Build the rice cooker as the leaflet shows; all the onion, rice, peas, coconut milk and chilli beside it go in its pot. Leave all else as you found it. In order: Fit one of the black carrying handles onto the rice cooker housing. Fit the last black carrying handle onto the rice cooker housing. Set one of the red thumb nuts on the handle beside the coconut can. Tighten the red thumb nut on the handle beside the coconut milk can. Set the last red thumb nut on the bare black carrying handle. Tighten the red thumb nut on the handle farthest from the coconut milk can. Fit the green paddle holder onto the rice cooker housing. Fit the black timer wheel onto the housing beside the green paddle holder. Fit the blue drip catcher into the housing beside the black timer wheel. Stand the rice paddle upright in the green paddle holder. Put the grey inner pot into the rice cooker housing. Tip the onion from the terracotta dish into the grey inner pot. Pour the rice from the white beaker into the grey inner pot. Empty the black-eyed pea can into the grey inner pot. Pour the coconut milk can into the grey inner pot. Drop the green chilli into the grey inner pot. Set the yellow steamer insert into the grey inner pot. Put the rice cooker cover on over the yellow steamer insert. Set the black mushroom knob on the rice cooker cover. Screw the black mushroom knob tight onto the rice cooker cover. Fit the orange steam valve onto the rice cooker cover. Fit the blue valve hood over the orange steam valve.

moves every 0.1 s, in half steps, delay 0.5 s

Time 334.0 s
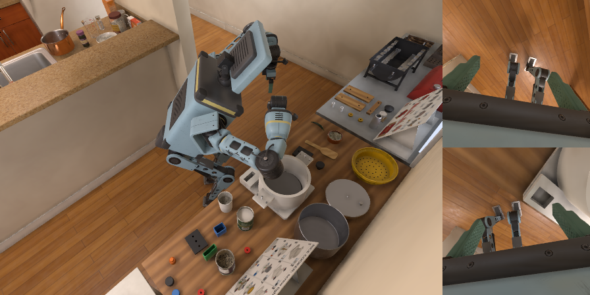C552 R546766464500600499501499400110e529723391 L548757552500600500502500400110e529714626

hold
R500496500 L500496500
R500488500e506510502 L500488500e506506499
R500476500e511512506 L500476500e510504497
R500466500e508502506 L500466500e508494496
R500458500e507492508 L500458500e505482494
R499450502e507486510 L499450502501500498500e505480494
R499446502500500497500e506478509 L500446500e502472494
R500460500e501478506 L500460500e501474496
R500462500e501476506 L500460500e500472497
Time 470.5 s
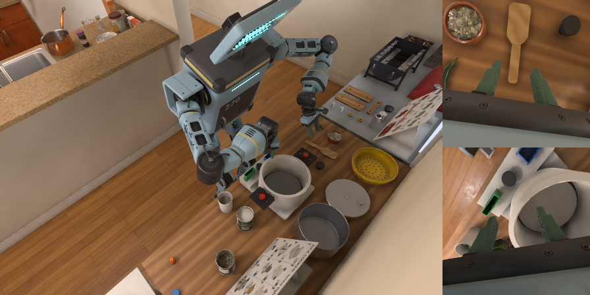C552 R529759423501600501600499503062e472698373 L603786479533589469430501429048e618703559

R460462414499570502500
R460464414499572502500
R461464415500570500500
R461464415500568500500e448480509
R463466419500564500500
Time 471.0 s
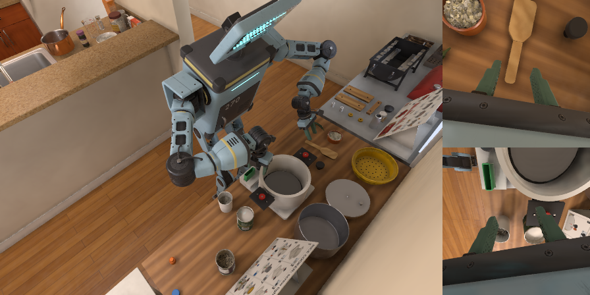C552 R516747397501600501576499435062e444691369 L602790480537587467436499423048e618708557

R468470433499554502500
R474476448499544502500
R484484465500530500500
R491492478500516500500
R497496490500508500500
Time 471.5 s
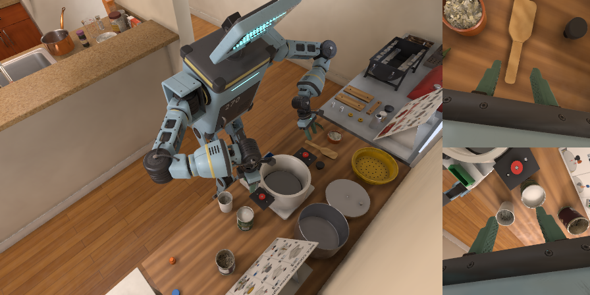C552 R507738376501600500526500404062e431688370 L602790480537587467436499424048e618708557

R500500497
hold
hold
L505510496
L510524493
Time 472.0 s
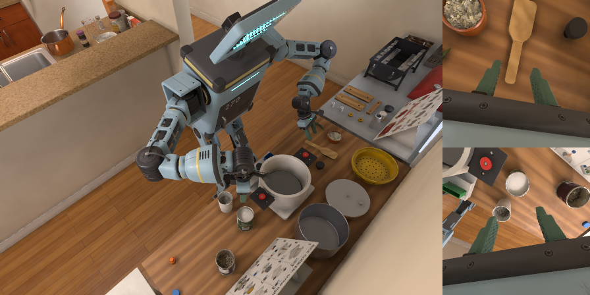C552 R501734365501600500496500400062e425686371 L602790480537587468436499424048e618708557

L518542486
L524556481
L526556479e500520470
L522548481e502516471
L517536488
L510524493
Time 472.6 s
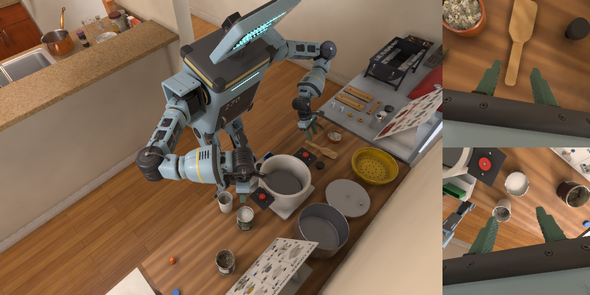C552 R501734365501600500495500400062e425686371 L604793479537587468436499424048e618711555

L506510495
hold
R500500500
L500500500500500500460
L500500500500500500460
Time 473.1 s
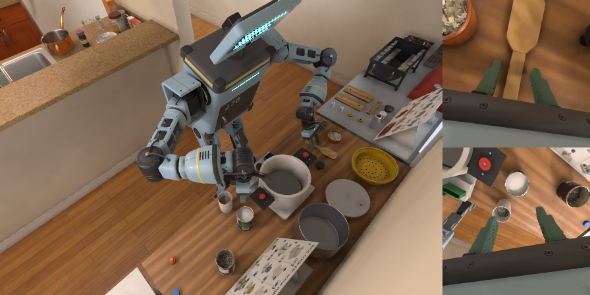C552 R501734365501600500495501400062e425686371 L609806474537587468436499424048e618715550

L500500500500500500460
hold
hold
hold
L500492500
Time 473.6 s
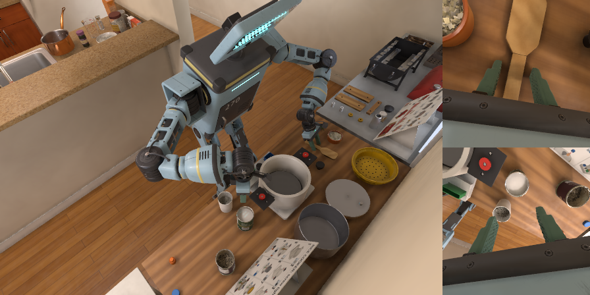C552 R501734365501600500495500400062e425686371 L610807474537587468436499424032e618715549

L500480500
L500462500
L500446500
L500430500e507462518
L500418500e506456519
L500412500e505458524
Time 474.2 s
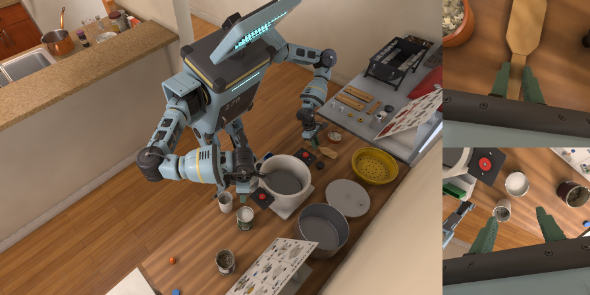C552 R501734365501600500495500400062e425686371 L610805474537587468436499424021e618714550

L500408500e502460524
L500406500e502460521
L500408500
L500424500
L500436500
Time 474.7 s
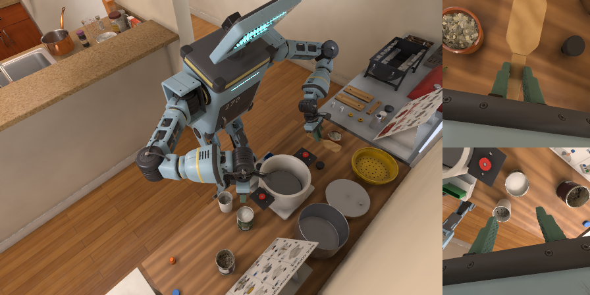C552 R501734365501600500495500400062e425686371 L610786474537587467436499424021e619705555

L500454500
L500474500
L501488498
L501496498
hold
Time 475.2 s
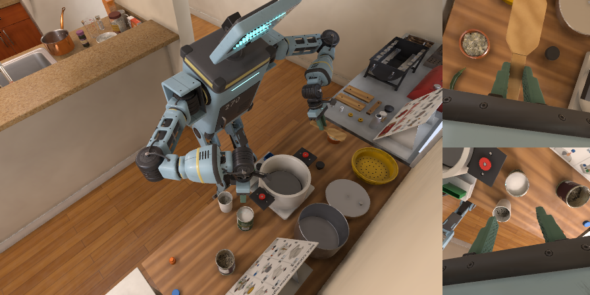C552 R501734365501600500495500400062e425686371 L610765474537587468436499424021e619697560

hold
B500499496
B499496485
B497491468
B496487452
B495484441
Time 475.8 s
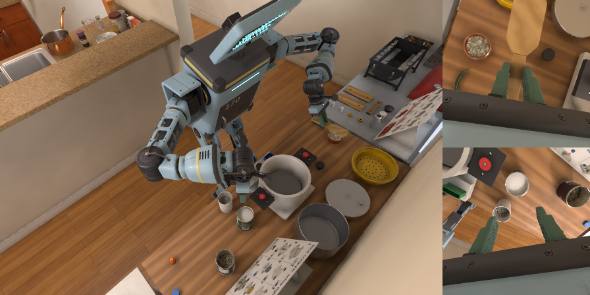C552 R501734365501600500495500400062e425686371 L610760474538587468436499423021e619695561

B494483434
B493482432
B493483435
B494485441
B496488452
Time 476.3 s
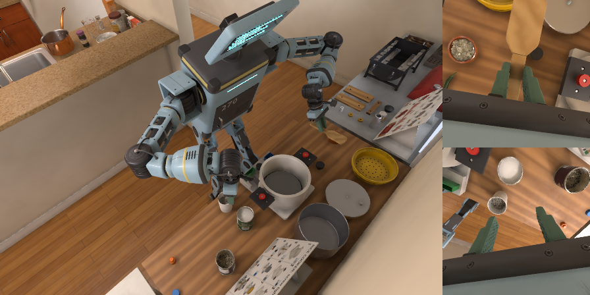C552 R487734363501600500487500401062e411686376 L604760462535587464429499429021e620695548

B498491467
B499496484
hold
hold
hold
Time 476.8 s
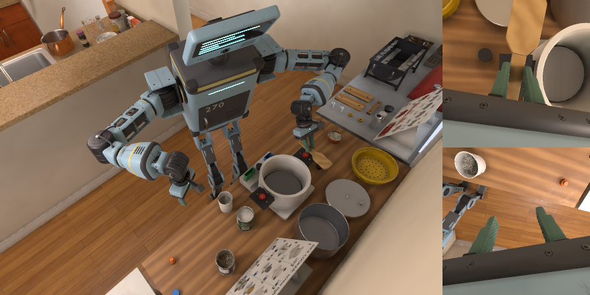C552 R440734364501600500462500408062e369686398 L579760429525587457413500450021e618695506

hold
hold
hold
hold
L493496500503500502500
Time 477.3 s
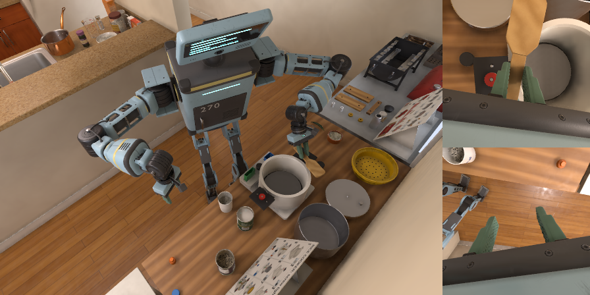C552 R433734366501600500458500409062e365686401 L575760424522587456411499454021e617695502

L483490500510498507500
L470482497516498515500
L455474496523496523500
L437462497533496530500
L424454498541494536500
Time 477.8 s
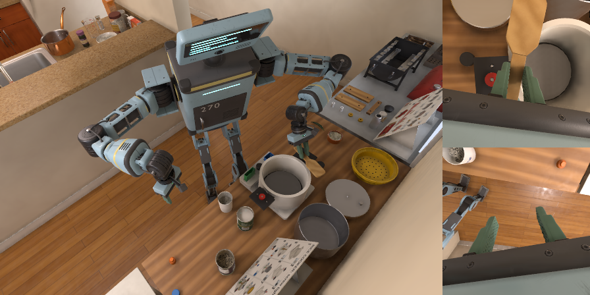C552 R433734366501600500458500409062e365686401 L575760424522587456411499454021e617695502

L414448498547494541500
L407446497551494541500e475478421
L404448498553492543500e466486416
L401452498556492542500e462502418
L397462500560492543500e454518415
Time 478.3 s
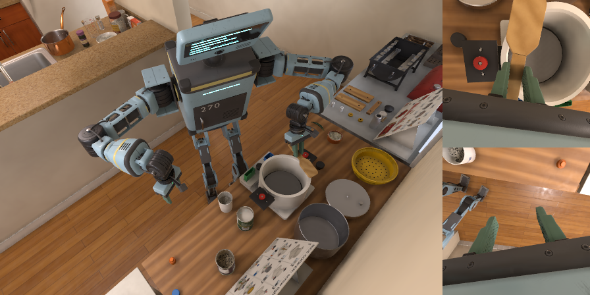C552 R433734366501600500458500409062e365686401 L565754424508596473413494451021e615692493

L397472497563494543500
L405496496559494537500
L412518496555496534500
L432534496543498525500
L452538497531498519500
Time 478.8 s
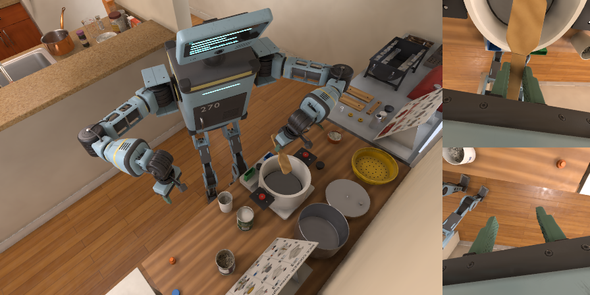C552 R433734366501600500458500409062e365686401 L538739423468592524422489439021e605689466

L471528498519498512500
L484518501511500506500
L493508500
hold
hold
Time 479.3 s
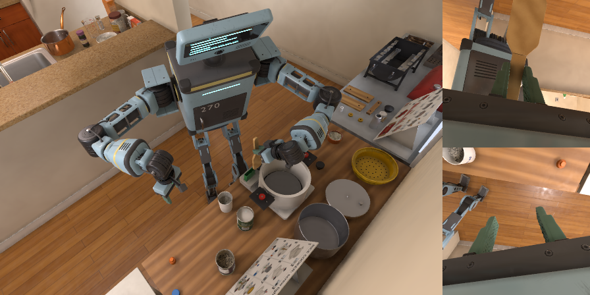C552 R433734366501600500458500409062e365686401 L515742422444557560426498433021e591704451

hold
hold
L500512500
L497524500
L496534499500498500500
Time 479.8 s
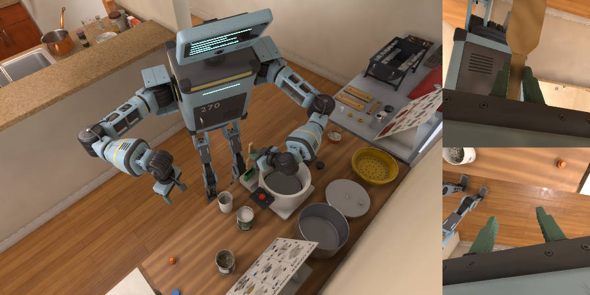C552 R433734366501600500458500409062e365686401 L512745422441550564426500432021e589707450

L496540499e496512499
L497536500
L500526500
L500516500
L500510500
L500504500
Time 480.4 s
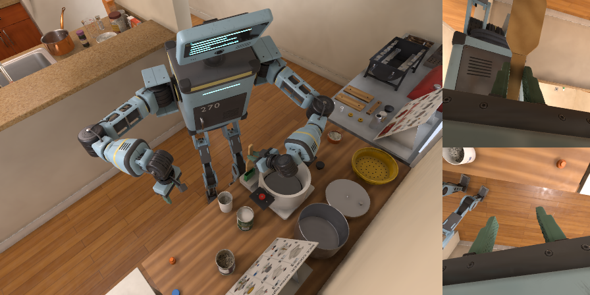C552 R433734366501600500458500409062e365686401 L512751422441550563427500432021e588710450

hold
L500500500
hold
L500502500
L500510500
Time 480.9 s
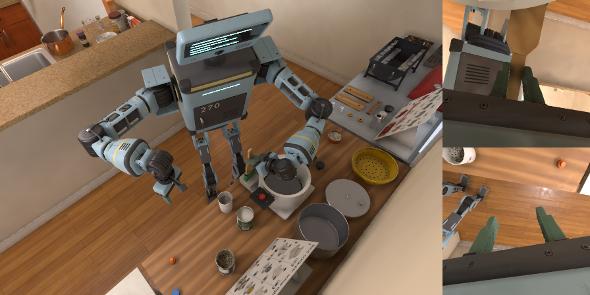C552 R433734366501600500458500409062e365686401 L511756422441550563427500432021e587712450

L500520500
L500536500
L500550500
L500554500
L500548500
L500536500
L500524500
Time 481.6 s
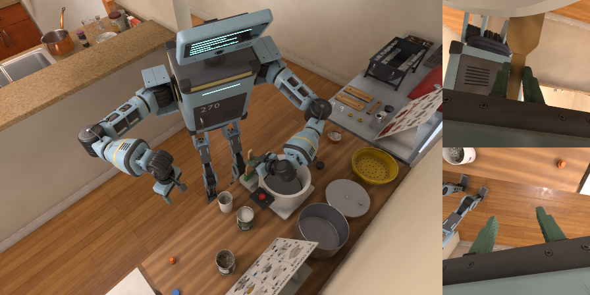C552 R433734366501600500458500409062e365686401 L511760422441550563427500432021e586714450

L500512500
hold
hold
hold
L500504500500500500513
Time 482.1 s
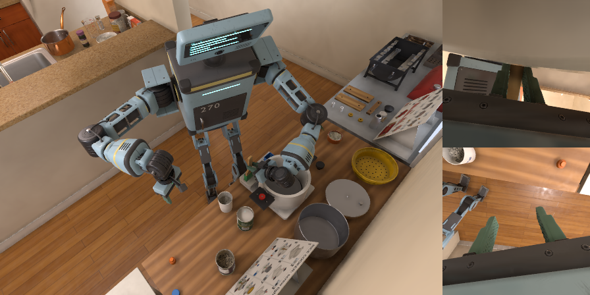C552 R433734366501600500458500409062e365686401 L511772422441550563427500432021e583720450

L500500500
L505490496
L512480487e504482495
L523464477e503474492
L531450466e503470490
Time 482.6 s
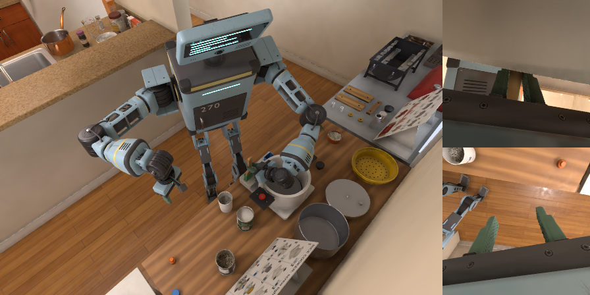C552 R433734366501600500458500409062e365686401 L511772422441550563427501432022e583720450

L540444457498498499500e501466488
L545446454499496494506e502462487
L560458450494490481500e509452492
L574478446491482466500
L589484439485476454500
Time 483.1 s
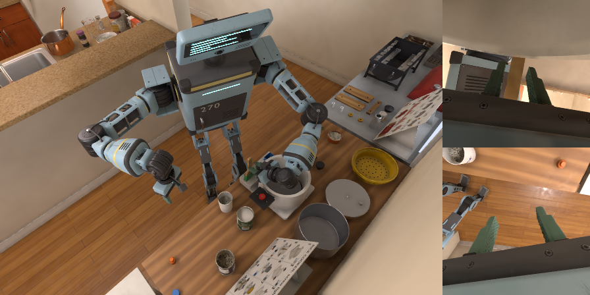C552 R433734366501600500458500409062e365686401 L516765417441550563427500432034e583715448

L593496440484472448500
L595498437483468447500
L595498437481468448500e509450502
L597502438481466453500e508456503
L598506436477464455500e509464504
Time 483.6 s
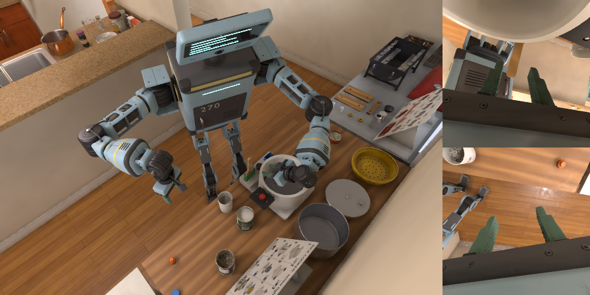C552 R433733366501600500458500409062e365686401 L531756404445564554435509424040e585705446

L597510438474462458500e510474507
L593508440473464459500
L583506447477468465500
L565508457481474473500
L543504470486482482500
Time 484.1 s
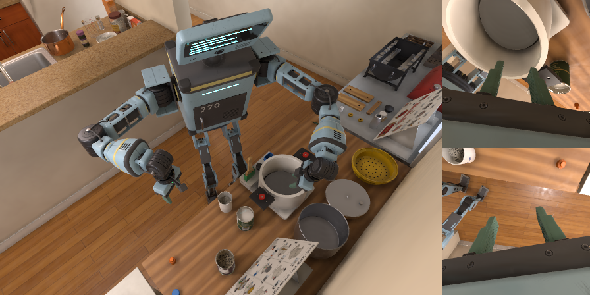C552 R433734366501600500458500409062e365686401 L558756387470591528469518407040e588692447

L526502482491490488500
L512502491495496494500
hold
hold
L500508503
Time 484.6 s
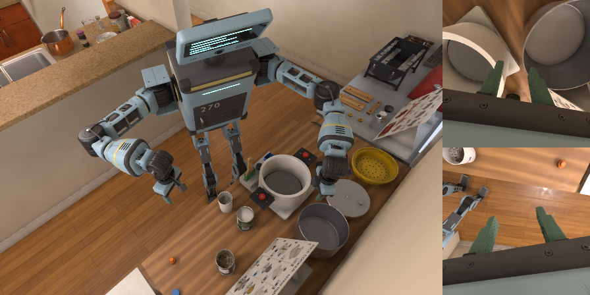C552 R433734366501600500458500409062e365686401 L580757373497600502502502400040e589688448

L502518501
L500536500
L498548499
L500560500e490526490
L500562500501498498500
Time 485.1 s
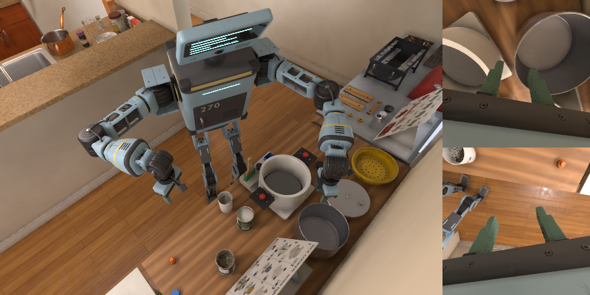C552 R433734366501600500458500409062e365686401 L581758372500600499504499400040e589688448

L500554500
L500542500500500500500
L500530500
L500520500
L500510500
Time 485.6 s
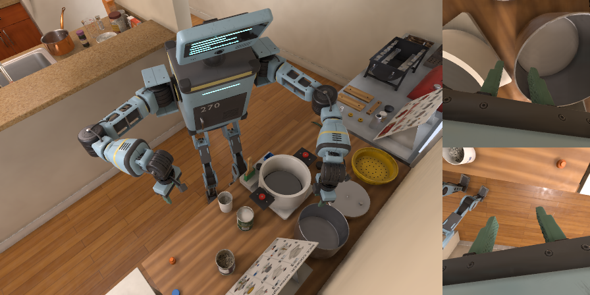C552 R433734366501600500458500409062e365686401 L582769372500600500504500400040e588693447

hold
hold
L500500500500500500460
hold
hold
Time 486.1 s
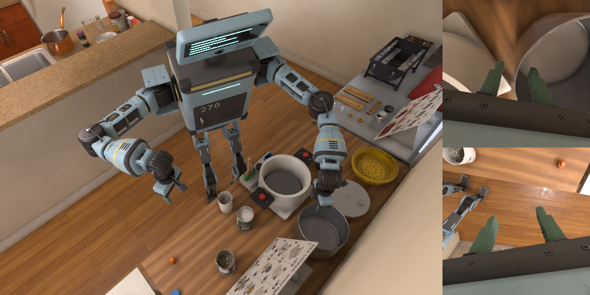C552 R433734366501600500458500409062e365686401 L582779372500600500504500400040e585699445

hold
hold
hold
hold
hold
L502490501
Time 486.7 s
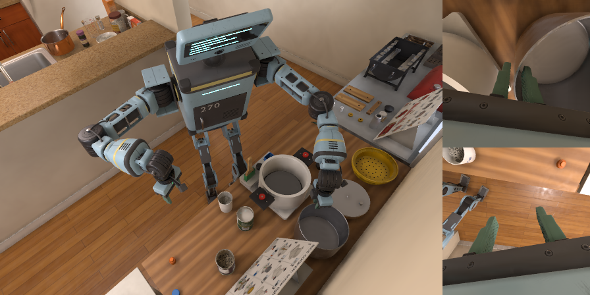C552 R433734366501600500458500409062e365686401 L582779372500600500504500400005e585699445

L500478500500500500500
L500454500
L497434500496504499500
L498414506496510499500e527448521
L498408513496516499500e529442525
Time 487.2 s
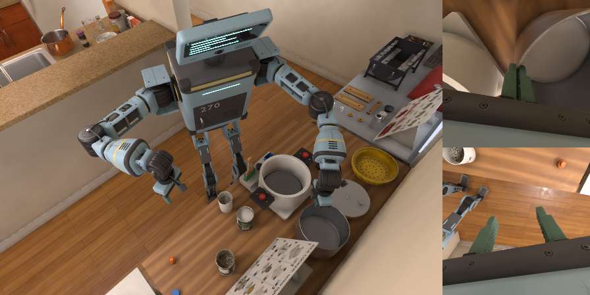C552 R433734366501600500458500409062e365686401 L582778372500600500504500400002e586699446

L498404519496518499500e533444530
L497406523497520500500e530448533
L495406524496522502500e527452533
L495406524494524501500e523452533
L494420531496532499500e523458535
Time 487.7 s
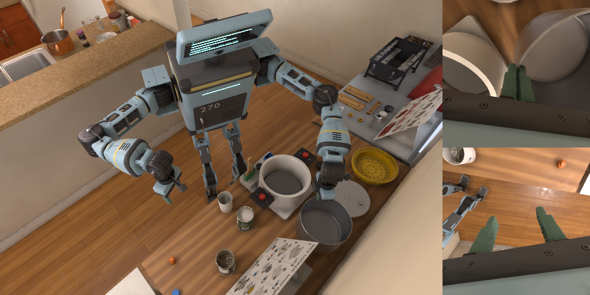C552 R433734366501600500458500409062e365686401 L581764374500600502498502400002e588692447

L494438538497538500500e527468538
L493462545497544500500e532484544
L494480548496546502500e532492544
L493488550496548502500e531494546
L491494551499548502500e529500545
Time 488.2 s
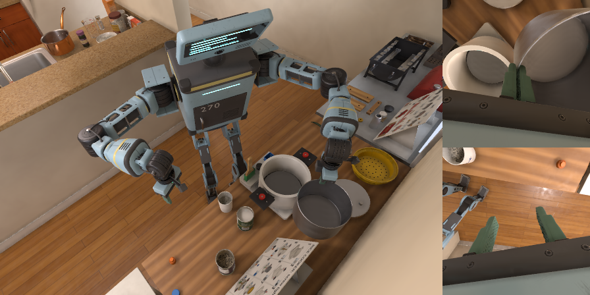C552 R433733366501600500458500409062e365686401 L581739380501600501477501403002e595678455

L491494551499548502500e527504543
L490492550496548502500e527500548
L490492550496546502500e523500545
L493494550498546503500e522502544
L494494548499546504500e518502539
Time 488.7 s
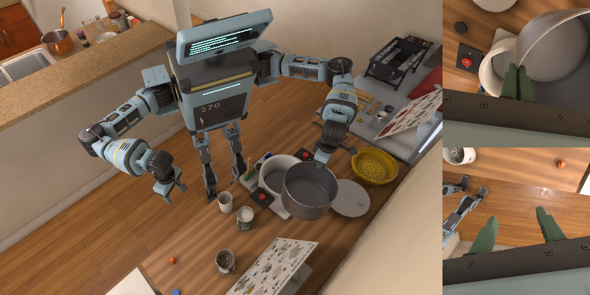C552 R433734366501600500458500409062e365686401 L579733393501600501438501421002e602673465

L493494545499542502500
L492492534499530502500
L494494521498518503500
L497496510499510504500
hold
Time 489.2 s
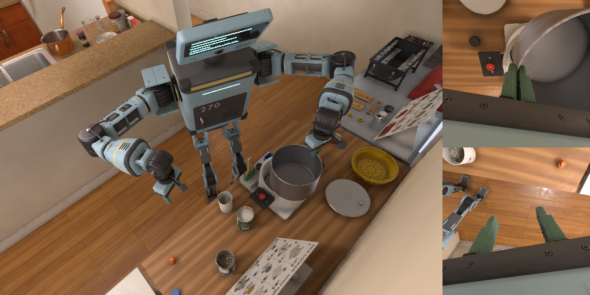C552 R433734366501600500458500409062e365686401 L577732407501600501410501457002e608674476

L498498499499498504500
L498496499498498506500
hold
hold
L497508500498500506500
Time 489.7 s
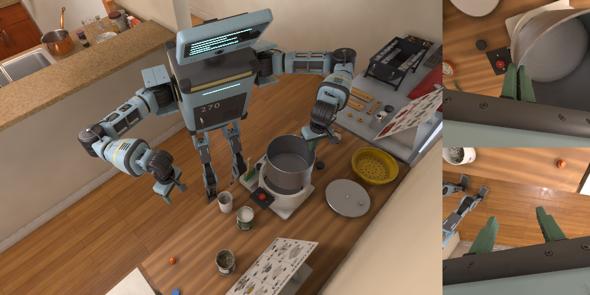C552 R433734366501600500458500409062e365686401 L576731413502600501403502478002e611674482

L496518502
L498530503498500509500
L498534503498500509500
L496532502
L497522500499502504500
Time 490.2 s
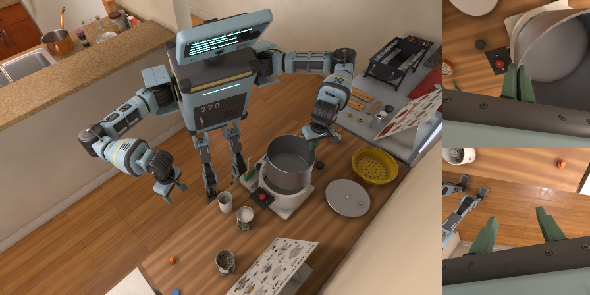C552 R433734366501600500458500409062e365686401 L576732413500600500403500477002e611675482

L497514500
L499512502
L499522502
L498534499e500508497
L498544499
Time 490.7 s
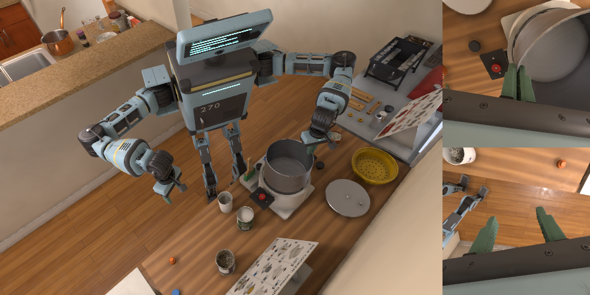C552 R433734366501600500458500409062e365686401 L575741414497600500403497477002e612679483

L498550499
L499556502499500504500
L499556502
L499554502
L497550500
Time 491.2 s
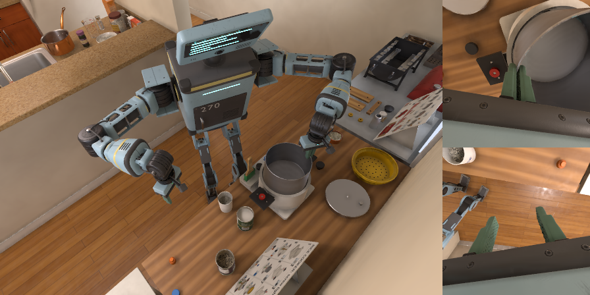C552 R433734366501600500458500409062e365686401 L575749414497600499403497477002e612681482

L497538500e496512489
L497526500
L499516502
L499512502
L500506500
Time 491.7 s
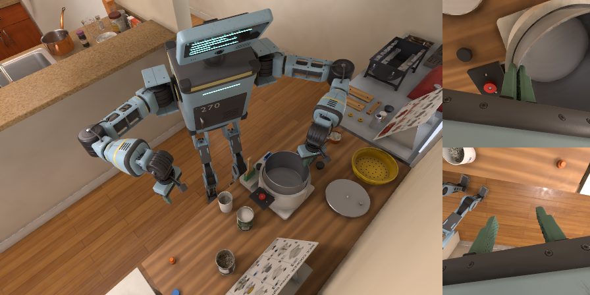C552 R433734366501600500458500409062e365686401 L575763414497600499403497477002e612687481

hold
hold
L500502500500500500514
L500500500
L500490500
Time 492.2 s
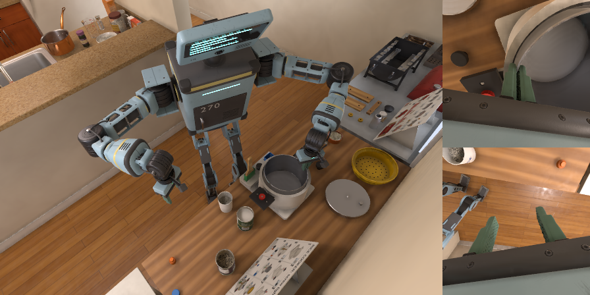C552 R433734366501600500458500409062e365686401 L575770414497600500403497478002e611690479

L502474501
L504454505
L510442513503500502540
L535456534513500502540
L562486557524500505540
L577508571528502506540e511500538
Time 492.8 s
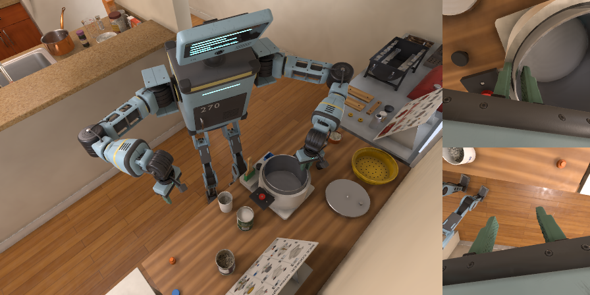C552 R433734366501600500458500409062e365686400 L575768414497600500403497478016e612689480

L577518574528502506540
L577524574529500505536
L577530574529500505500
L577532571528502503500
L575534570526502505500e503510512
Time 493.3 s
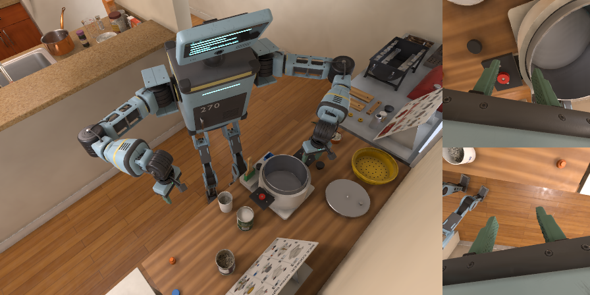C552 R433734366501600500458500409062e365686401 L585759423494599511403497477067e614686489

L575534570526500505500
L575536570528500503500
L574538568528502503500
L573538566528502503500
L573538566526502505500
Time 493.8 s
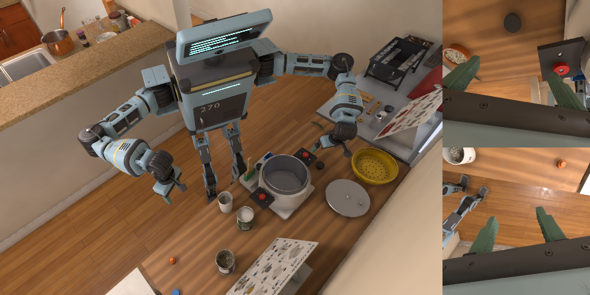C552 R433734366501600500458500409062e365686401 L606767443490592537403498478110e616690496

L572538567525502504500e492526474
L565534560523502503500
L555526547519500502500
L537520533514500501500
L523512520507502500500
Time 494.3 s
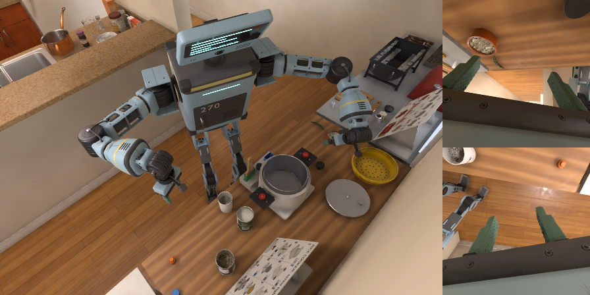C552 R433734366501600500458500409062e365686400 L624776460486581557402499478110e616694495

L511504508503502500500
hold
hold
L498500499
L499502502
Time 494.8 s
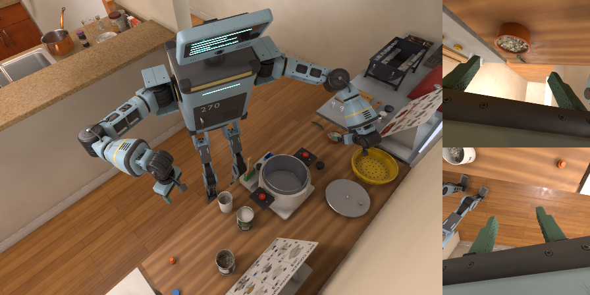C552 R433734366501600500458500409062e365686401 L640784474484568572402500478110e613703488

L499508504
L500518507
L499536512
L496552519
L495554526
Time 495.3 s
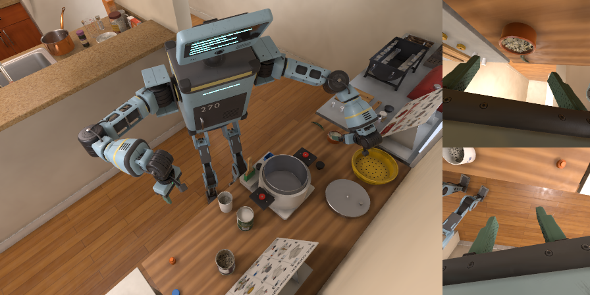C552 R433734366501600500458500409062e365686401 L641784475485567573402500479110e613703487

L494550531
L492544537
L491540538500500500500e500510513
L492534537
L491530531
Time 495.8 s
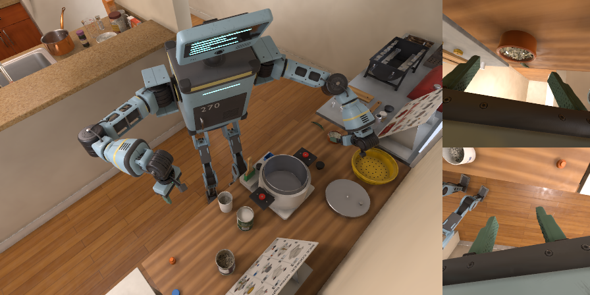C552 R433734366501600500458500409062e365686401 L641792478485567573402500479110e612708487

L493522525
L497514518
L500506507
hold
L500504503
